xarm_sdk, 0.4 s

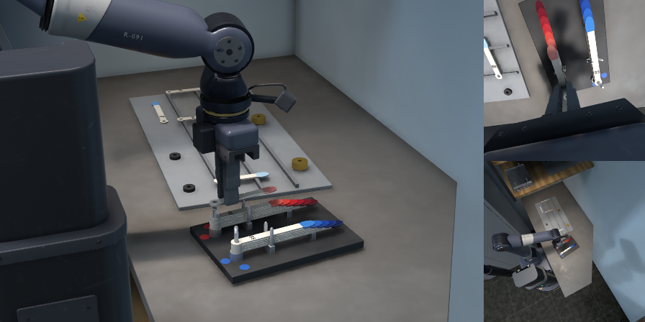R 27 -265 859, 0 0 -100, -99 -14 0, 11. Base. Camera -954 25 1402, 86 -27 -43, -31 -95 -1
arm.set_servo_cartesian([26.7, -264.9, 859.3, 179.8, -0.2, -82.0])
arm.set_gripper_position(84)
base.move(0.0, 0.0, 0.0)

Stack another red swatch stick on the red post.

arm.set_servo_cartesian([26.8, -264.9, 848.8, 179.8, -0.2, -82.0])
arm.set_gripper_position(0)
base.move(0.1, 0.0, 0.0)
